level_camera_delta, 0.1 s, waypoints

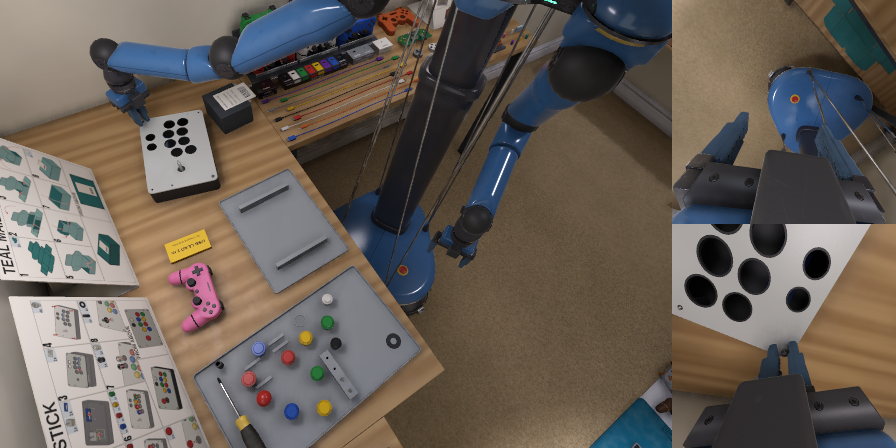R -521 887 814, 0 100 0, -57 0 -82, 15. L 427 1024 458, 0 100 0, -89 0 45, 94. Base. Camera 1734, 7 88 47, 100 -8 0

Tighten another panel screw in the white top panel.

R500500500500471500485 L501499500 B500500500
